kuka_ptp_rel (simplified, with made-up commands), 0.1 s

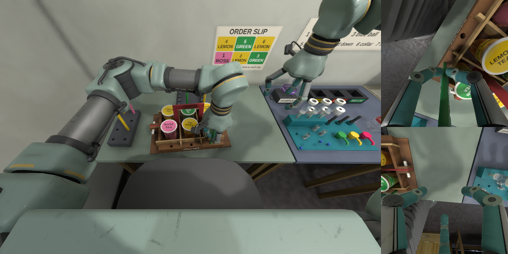R joints 125 56 -112 107 -106 112 -55, 445 -319 215, 0 0 -100, -41 -91 0, 77, tips 0 -47 147, 40 23 147, -40 23 147. L joints 88 0 -84 107 -130 118 133, 357 -87 94, 0 0 -100, 41 91 0, 7, tips 0 12 146, 10 -5 146, -10 -6 146. Torso joints 246. Base. Head 0 54. Camera 99 -2 512, 58 0 -81, 0 -100 0

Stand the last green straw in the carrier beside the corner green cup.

R: GRIP(76.9)
L: PTP_REL {A1 -0.04, A2 0.12, A3 -0.05, A4 0.02, A5 -0.02, A6 -0.06, A7 -0.06}
L: GRIP(0.0)
